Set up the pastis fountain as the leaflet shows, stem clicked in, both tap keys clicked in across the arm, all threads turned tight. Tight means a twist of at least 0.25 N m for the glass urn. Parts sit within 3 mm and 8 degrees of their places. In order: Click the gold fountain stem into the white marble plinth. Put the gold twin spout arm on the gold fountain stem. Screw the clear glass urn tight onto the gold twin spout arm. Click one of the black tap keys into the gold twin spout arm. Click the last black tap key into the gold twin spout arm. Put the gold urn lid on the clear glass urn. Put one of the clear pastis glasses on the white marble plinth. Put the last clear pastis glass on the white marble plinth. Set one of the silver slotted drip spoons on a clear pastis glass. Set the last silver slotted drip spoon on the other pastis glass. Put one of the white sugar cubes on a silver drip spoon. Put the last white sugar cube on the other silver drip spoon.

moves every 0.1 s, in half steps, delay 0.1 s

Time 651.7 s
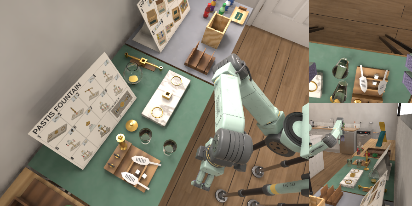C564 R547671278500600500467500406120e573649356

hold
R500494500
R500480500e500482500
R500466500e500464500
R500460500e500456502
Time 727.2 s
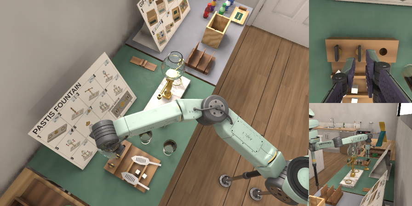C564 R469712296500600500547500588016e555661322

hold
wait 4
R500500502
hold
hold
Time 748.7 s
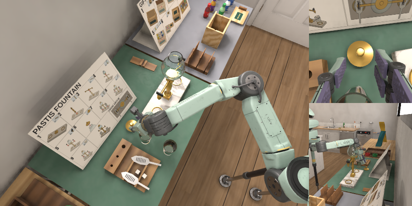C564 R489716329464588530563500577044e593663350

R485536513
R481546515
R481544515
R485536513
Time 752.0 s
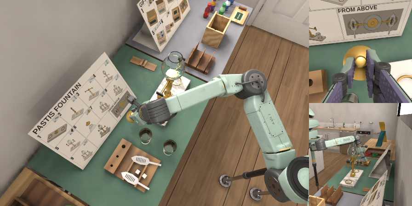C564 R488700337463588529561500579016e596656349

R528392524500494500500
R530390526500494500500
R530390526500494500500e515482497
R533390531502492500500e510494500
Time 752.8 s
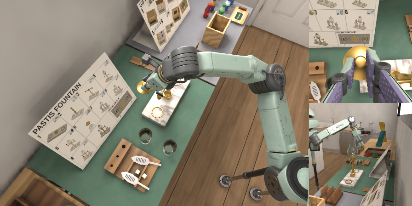C564 R502655349460588524552501585016e605644346

R559422554502488500500
R570436560500486500500
R577462568500482500500
R578486572500480500500
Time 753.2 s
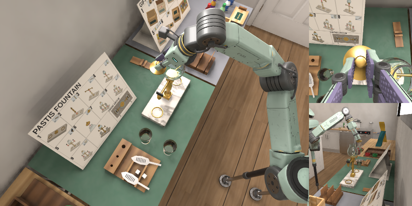C564 R515640360457588520543500590016e614642346

R566504561500484500500e553516512
R549510544500488498500
R524508521
hold
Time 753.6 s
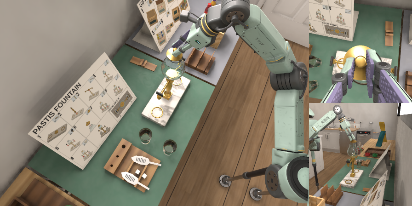C564 R528640372456588515533500594016e623645348

R500500500
hold
R500500500
R500508500
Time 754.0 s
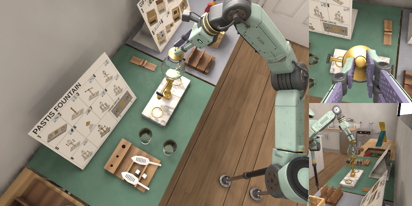C564 R528641372456588516533500594016e623645348

R500514500
R500518502
R500518500
R500516500
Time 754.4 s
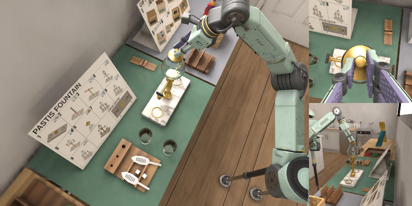C564 R528644372456588516533500594016e624647349

R500512500
R500508500
hold
hold
R500502502500500500522
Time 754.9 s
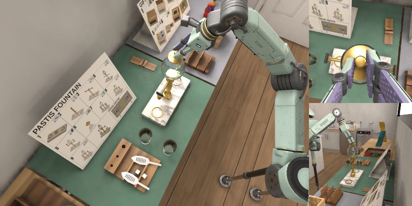C564 R528645372456588516533500594016e625648350

hold
hold
hold
R500502500
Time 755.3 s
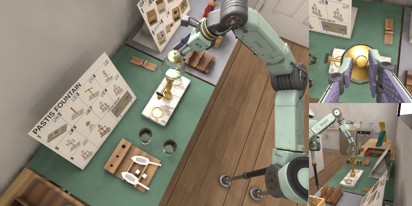C564 R528646372456588516533500594031e625648350

hold
R500496498
R509480494
R520464481500500500540
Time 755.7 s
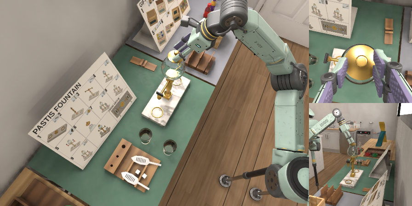C564 R528645372456588516533500594038e625647350

R524466450500500500540
R518482418500500502540
R502512405501500504540
R490538404503500507538
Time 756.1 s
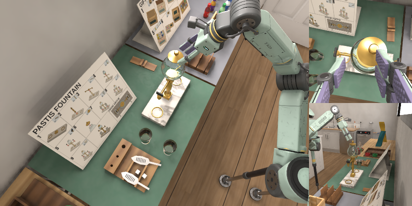C564 R532640360455588516533500594054e629645348

R478558412502500509500
R472568421504500513500
R469578429503500515500
R470582433504498513500
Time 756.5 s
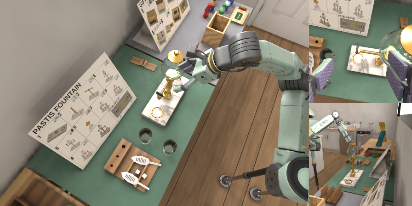C564 R528652343448583520534499594088e633651351

R471586437502498513500e497544516
R472586442502498511500e491542515
R472588446502500511500
R471588448502500509500
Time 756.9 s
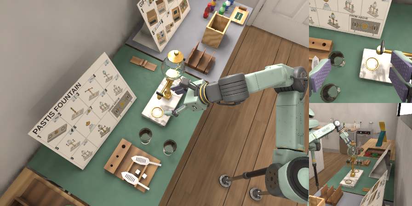C564 R521670330441578521534499594088e631659353

R473592450502498509500
R474592454500498508500
R476592455500500508500
R476588457501500506500
